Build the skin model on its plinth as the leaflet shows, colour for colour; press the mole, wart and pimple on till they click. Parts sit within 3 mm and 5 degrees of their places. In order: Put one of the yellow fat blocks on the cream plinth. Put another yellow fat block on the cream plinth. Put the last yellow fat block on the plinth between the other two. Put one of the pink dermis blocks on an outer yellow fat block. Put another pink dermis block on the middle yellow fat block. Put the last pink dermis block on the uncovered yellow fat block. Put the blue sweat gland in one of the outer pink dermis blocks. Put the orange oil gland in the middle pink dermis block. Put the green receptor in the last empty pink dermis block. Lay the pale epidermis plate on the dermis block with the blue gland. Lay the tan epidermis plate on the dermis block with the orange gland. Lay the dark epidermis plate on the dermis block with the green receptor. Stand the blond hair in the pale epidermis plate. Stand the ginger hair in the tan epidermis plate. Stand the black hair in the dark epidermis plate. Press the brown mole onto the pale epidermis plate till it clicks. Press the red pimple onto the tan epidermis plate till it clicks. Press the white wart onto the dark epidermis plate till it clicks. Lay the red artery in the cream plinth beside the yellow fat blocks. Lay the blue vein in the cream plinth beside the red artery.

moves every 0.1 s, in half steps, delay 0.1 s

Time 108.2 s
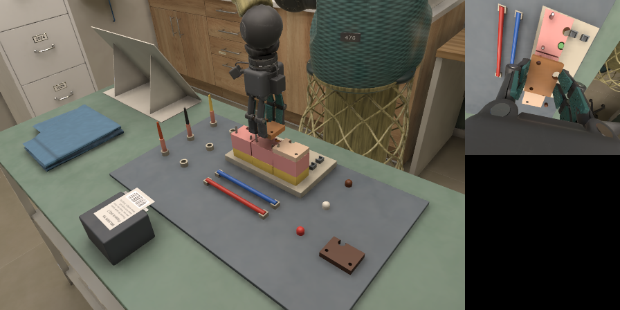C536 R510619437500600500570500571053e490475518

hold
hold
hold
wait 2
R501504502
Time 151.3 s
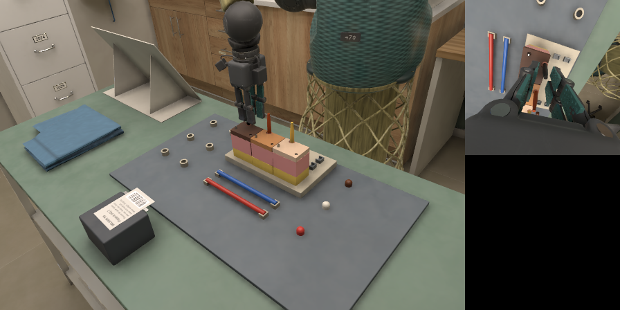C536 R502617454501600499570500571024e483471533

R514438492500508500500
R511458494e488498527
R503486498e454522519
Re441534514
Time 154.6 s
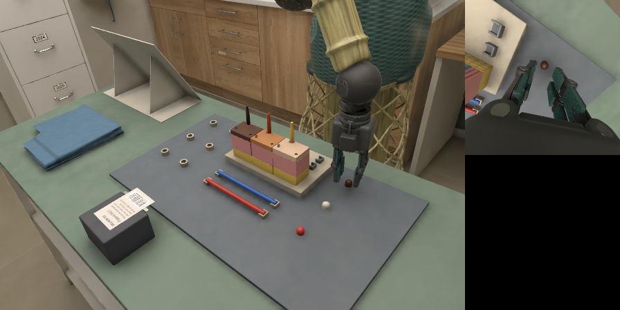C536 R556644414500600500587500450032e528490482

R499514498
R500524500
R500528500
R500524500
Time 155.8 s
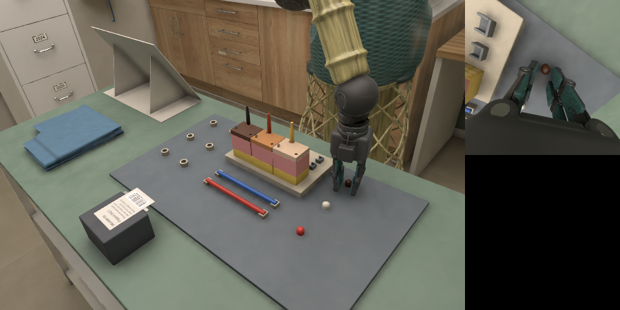C536 R556650414500600500587500450018e529494478

hold
hold
R500488500
R497474500
R485452504500502500500
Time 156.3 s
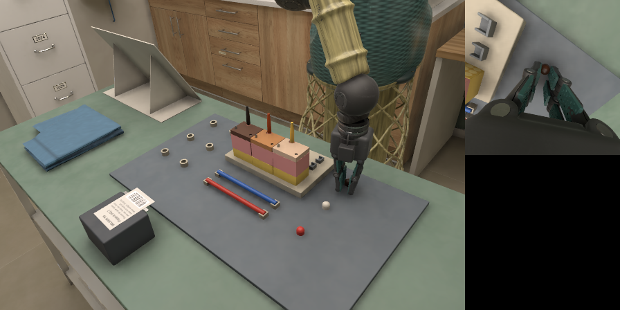C536 R555649414500600500587500450016e529494479

R470434507500506500500
R457420512500508500500e459452553
R448418514500508500500
R442418513500510500500
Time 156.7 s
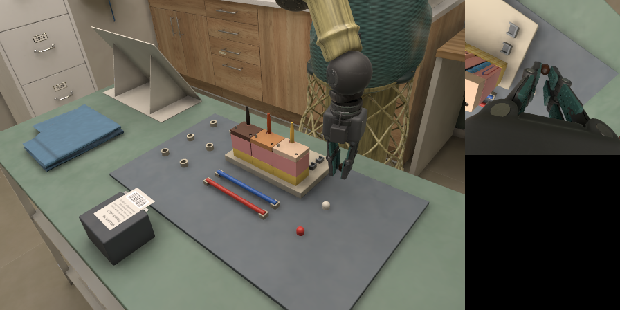C536 R550636416500600499585499447016e524485487

R442418513503510500500
R441420514503510500500
R436426515500512500500e458466561
R430436517500514500500e457472557
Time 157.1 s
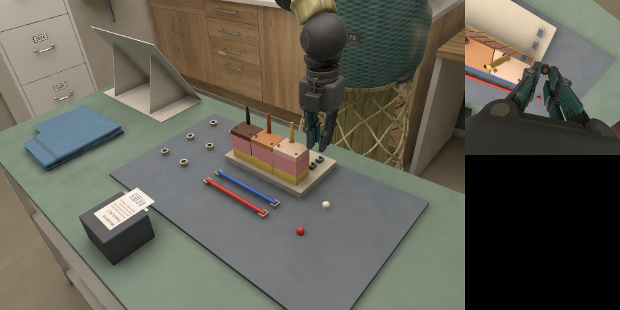C536 R537618419500600499581499441016e515475501

R428450517501512502500e463478547
R432472516501512502500e468488534
R441494511501510502500e476498521
R453516510500508500500e481506504
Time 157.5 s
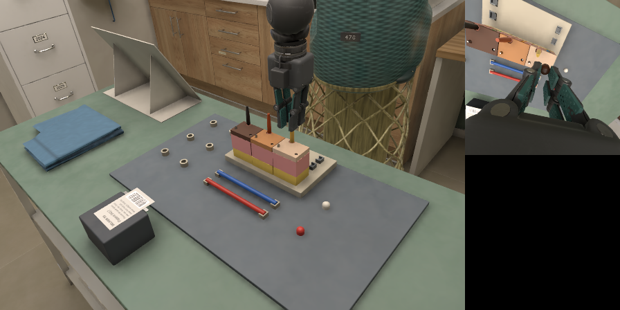C536 R520607423500600499574499433016e505470513

R466532508500506500500e487512492
R481544504501504502500
R494546502
R500536500
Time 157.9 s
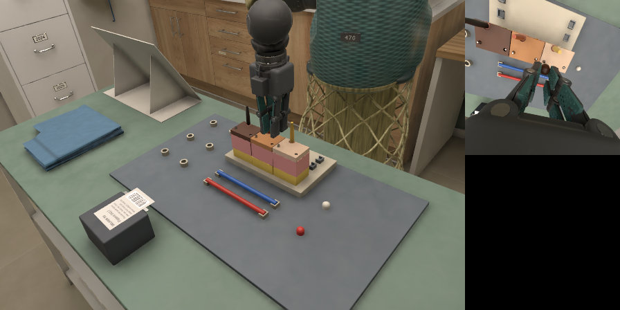C536 R513615424500600500571500430016e503474509

R500522500
hold
hold
hold
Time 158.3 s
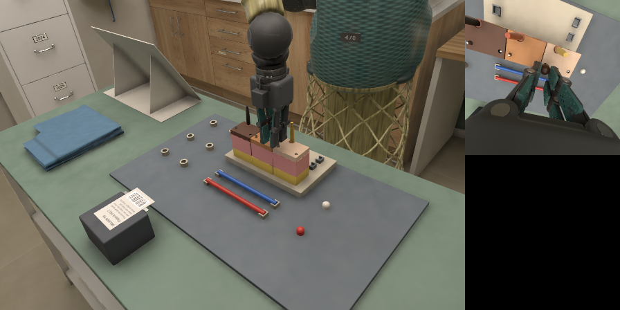C536 R513619424500600500571500430016e504475508

hold
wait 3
R503506500
R504514499499500498500
R503518498
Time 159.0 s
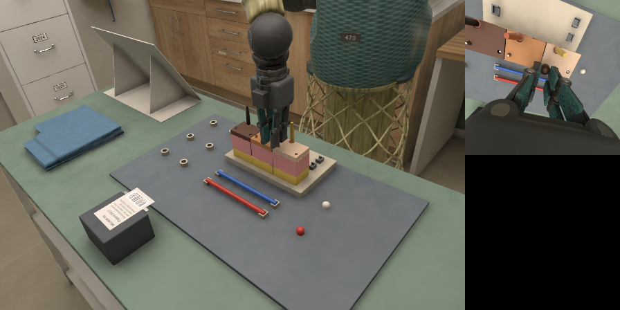C536 R514620424500600500571500430016e504475507

R500516500
R500516500
R501516502
R502514499
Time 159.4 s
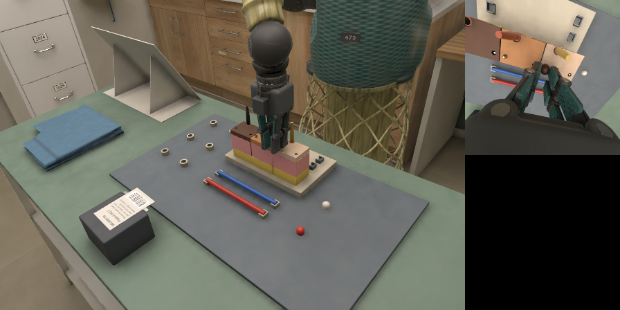C536 R514624424500600499571499430016e503477505

R502514499
R503514500
R503512500498502501500
hold
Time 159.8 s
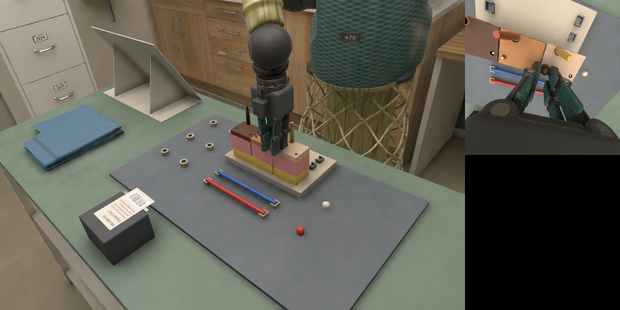C536 R514624424501600499571499430016e503477504

hold
R503510498500500500500
hold
hold
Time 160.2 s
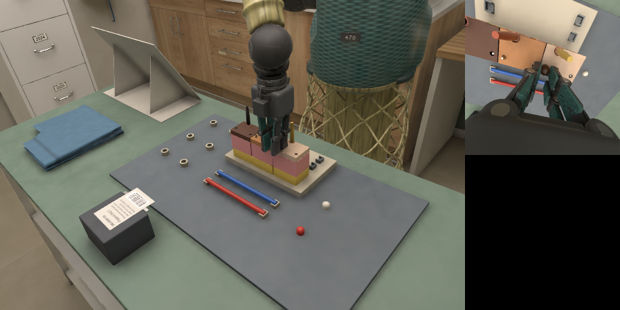C536 R514624424500600499571499430016e504477504

R503506498
R503502498
R503498498
R503496498
R502496499
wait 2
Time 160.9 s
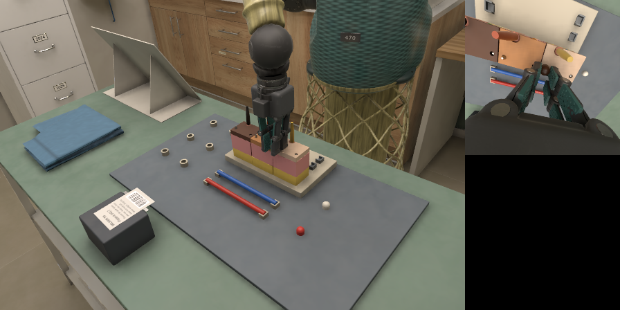C536 R514624424500600499571499430016e504477504

hold
hold
R502496499500500500510
R502496499500500500509
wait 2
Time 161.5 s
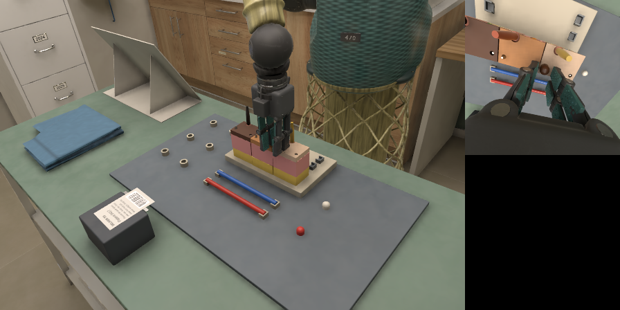C536 R514624424500600499571499430025e504477504

hold
hold
R501486502
R500472497500500500507e492490516
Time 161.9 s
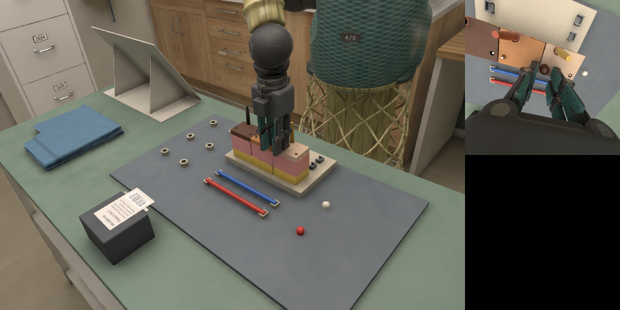C536 R514624424500600499571499430025e504477504

R503464480
R506468461
R511494434
R514522415
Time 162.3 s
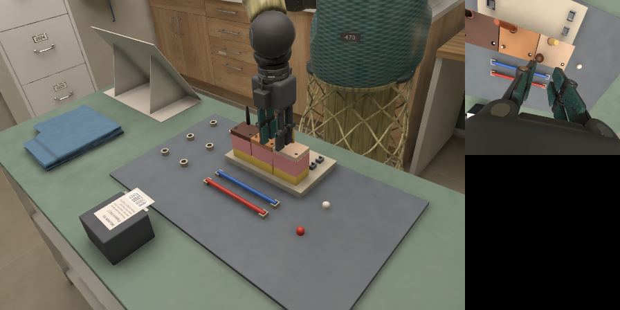C536 R514617418500600499571499430032e504476506

R513544408
R513554410e508568427
R514558412
R513556413
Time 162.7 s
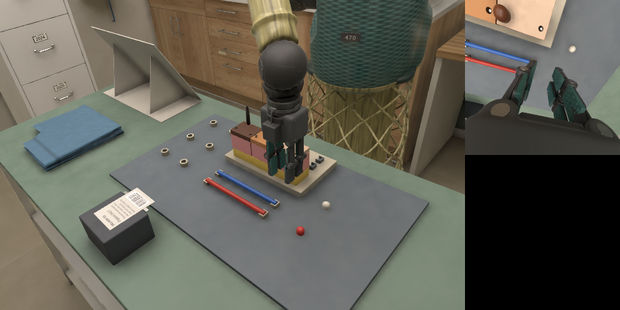C536 R517626399500600500571500430032e506488491

R511550422
R509544436
R509542451
R508540467
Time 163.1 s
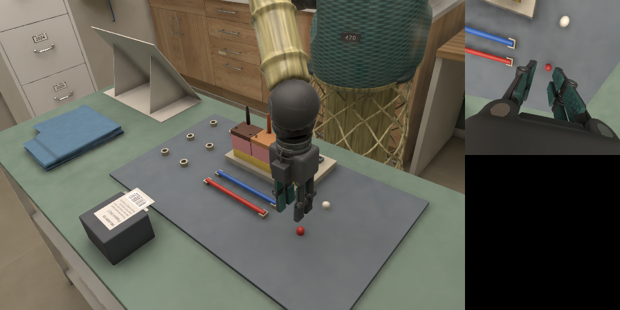C536 R520638382500600500571500430032e510506475

R504532482
R499522496
R498510501
R498504501
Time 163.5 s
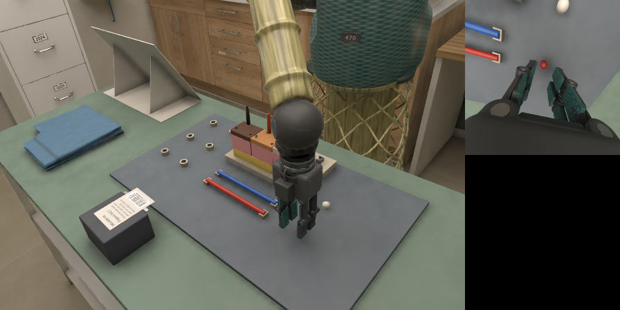C536 R520643379500600500571500430032e510510473

R500500500
hold
hold
hold
R500506500
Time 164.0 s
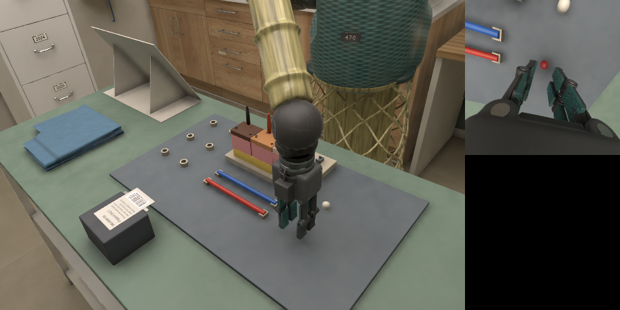C536 R520643379500600499571499430032e511510473

R498514501
R498524501e491516494
R500530500
R499524498
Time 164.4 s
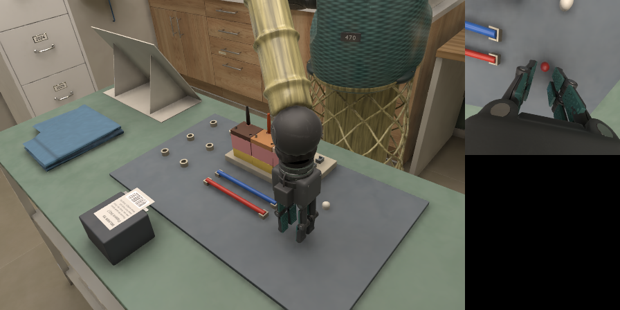C536 R520647379500600499571499430032e510512472

R499516498
hold
R501502502
R501498502500500500477
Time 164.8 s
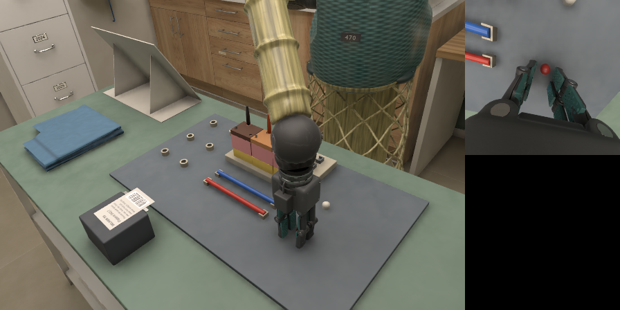C536 R519650379500600499571499430032e509515470

hold
hold
hold
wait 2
R500490500
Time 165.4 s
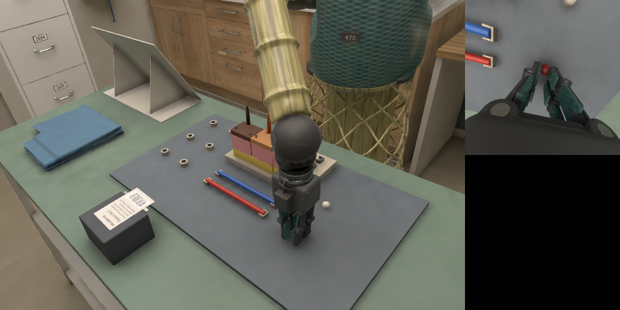C536 R520650379500600499571499430016e509514470

R498476504
R493460520
R487452540
R481446559
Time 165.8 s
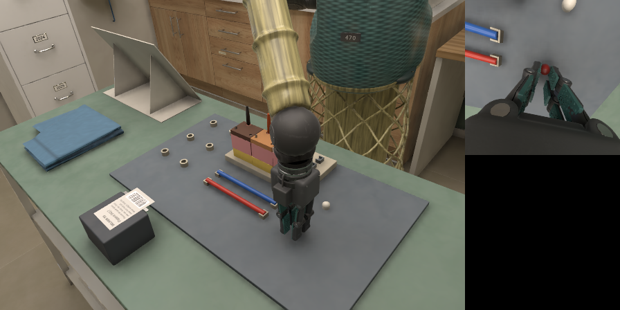C536 R519646381500600499571499430016e509510473

R478446574
R476446578
R474446579e472436566
R474446579e470438570
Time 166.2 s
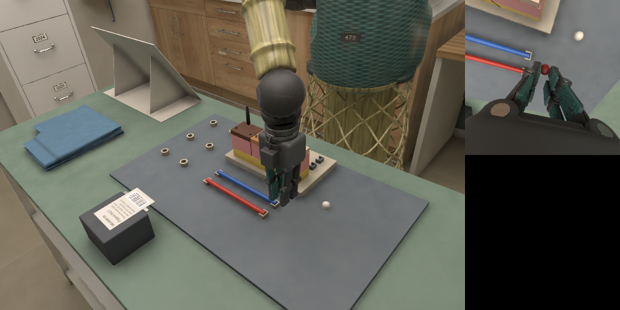C536 R514632398500600498571499430016e504492489

R474446579
R474446579
R475450581
R474460582
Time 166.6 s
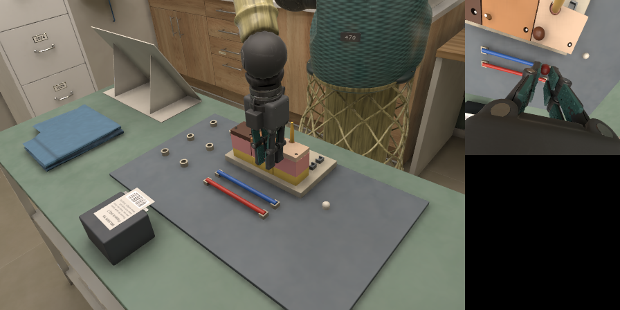C536 R509622413500600498571499430016e501481501

R474470579
R477482567
R482492553e481482542
R485506541
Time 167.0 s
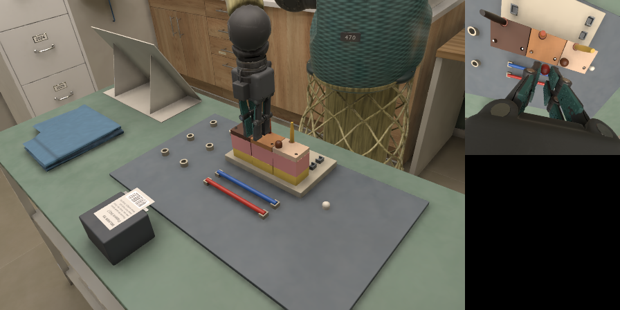C536 R503615430500600498571499430016e498472515

R490516530
R495518516
R499516506
hold
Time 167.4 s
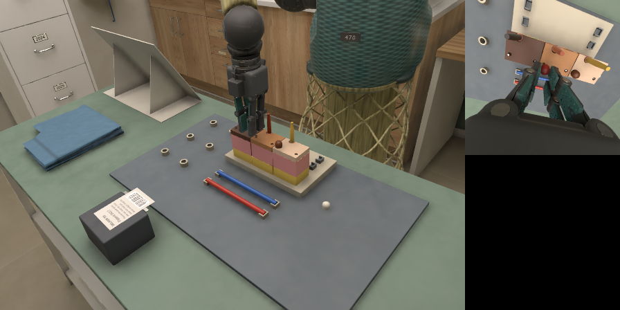C536 R501618437500600499571499430016e495472518

hold
R500500500
hold
R502500499
hold
